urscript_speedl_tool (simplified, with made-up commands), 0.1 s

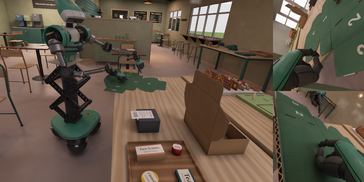R -110 524 1406, 19 97 17, 76 -26 60, 0, tips 33 78 94, 29 113 120, 5 40 64, -10 38 58, -22 37 55. L 77 488 1711, 40 91 -13, -13 20 97, 0, tips 33 -78 95, 29 -110 121, 6 -40 64, -10 -37 59, -22 -37 55. Base. Camera 1315, 2 39 92, 100 -5 0

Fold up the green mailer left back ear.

right: speedl(in_tool([0.000, 0.000, 0.000, 0.00, 0.00, 0.00]), a=5)
right: rq_move(255)
right: set_thumb([0.000, 0.000, 0.000])
right: set_index([0.000, 0.000, 0.000])
right: set_middle([0.000, 0.000, 0.000])
right: set_ring([0.000, 0.000, 0.000])
right: set_little([0.000, 0.000, 0.000])
left: speedl(in_tool([0.000, 0.000, 0.000, 0.00, 0.00, 0.00]), a=5)
left: rq_move(255)
left: set_thumb([0.000, 0.000, 0.000])
left: set_index([0.000, 0.000, 0.000])
left: set_middle([0.000, 0.000, 0.000])
left: set_ring([0.000, 0.000, 0.000])
left: set_little([0.000, 0.000, 0.000])
set_base([0.000, 0.000, 0.00])
